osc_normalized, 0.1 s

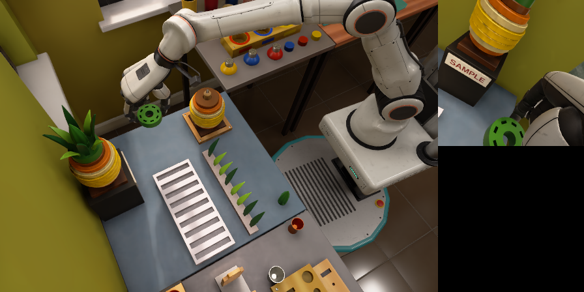R 743 -264 167, 1 -1 -100, 100 0 1, 41, tips 21 23 177, 20 107 178, 9 64 89, -14 60 79, -31 59 73. Base. Camera 793 313 982, -22 -43 -88, -92 39 4

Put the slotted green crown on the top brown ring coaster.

[-0.113, -0.014, 0.086, -0.003, 0.002, 0.022, 0.63, 0.000, 0.000, 0.000, 0.000, 0.000, 0.000, 0.000, 0.000, 0.000, 0.000, 0.000, 0.000, 0.000, 0.000, 0.000, 0.000, 0.000, 0.000]
